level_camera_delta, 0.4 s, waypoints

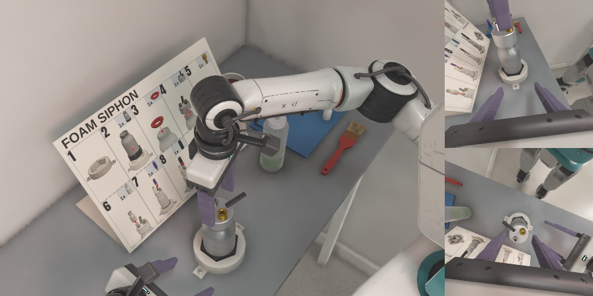R -13 712 447, 0 100 -1, -43 -1 -90, 73. L -72 845 353, 47 69 55, 76 0 -65, 86. Base. Camera 909, -1 78 63, 100 1 0

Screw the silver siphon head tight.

R500531500500481500500
